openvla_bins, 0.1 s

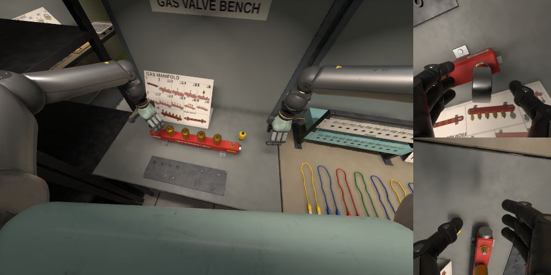R 313 -8 686, -1 55 84, -3 84 -55, 56, tips 0 -37 145, 23 36 147, 0 36 147, -23 36 147. L -296 -74 775, 0 53 85, -79 -51 32, 78, tips 0 49 145, 23 -46 146, 0 -47 146, -23 -47 146. Base. Head 2 57. Camera 751, 0 -54 -84

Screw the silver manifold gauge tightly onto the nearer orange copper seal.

128 128 128 128 128 128 113 128 128 128 128 128 128 128 128 128 128 128 128 128 128 128 128 127 126 154 128 127 128 128 130 128 128 130 128 128 130 128 128 128 128 128 128
